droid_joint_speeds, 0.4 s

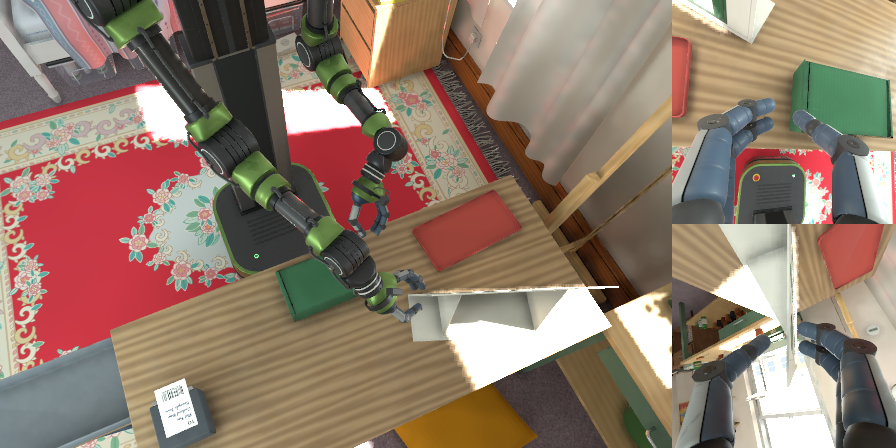R joints -24 38 53 -1 -40 -108, 740 163 1106, 19 74 -65, -89 41 21, 29, tips 0 -24 145, 12 23 146, -12 23 147. L joints 9 -13 104 60 -72 60, 504 162 997, 59 -18 -79, -1 -98 21, 19, tips 0 19 146, 12 -18 146, -12 -18 146. Torso joints 815. Base. Camera 961 -149 2198, -38 18 -91, 40 92 1

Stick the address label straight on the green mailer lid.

[-0.05, 0.07, -0.19, -0.06, 0.12, 0.08, 0.78, 0.000, 0.003, 0.000, 0.000, 0.000, 0.000, 0.000, 0.000, 0.000, 0.00, 0.00, 0.00, 0.00, 0.00, 0.00, 0.85, 0.000, 0.000, 0.000, 0.000, 0.000, 0.000, 0.000, 0.000, 0.000, 0.000, 0.000, 0.000, 0.000]
